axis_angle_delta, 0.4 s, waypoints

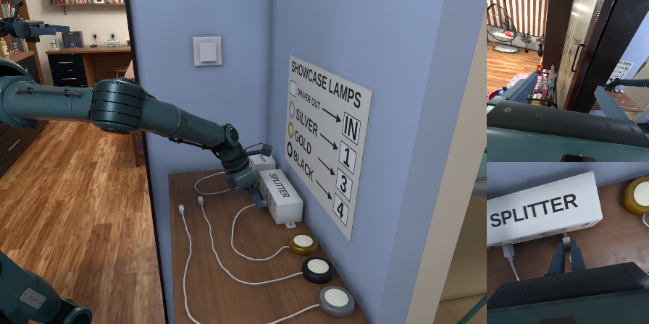R 377 -677 900, 24 -36 -90, -80 -60 2, 12. L 539 145 1296, 46 -88 -7, -89 -46 1, 110. Base. Camera -399 -995 1400, 82 38 -42, 42 -91 0

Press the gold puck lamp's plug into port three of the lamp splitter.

right position: 0.8 -1.1 0.0; rotation: -0.59 -0.51 -0.62 0.1; gripper: 0.0
left position: 0.0 0.0 0.0
base: 0.0 0.0 0.0
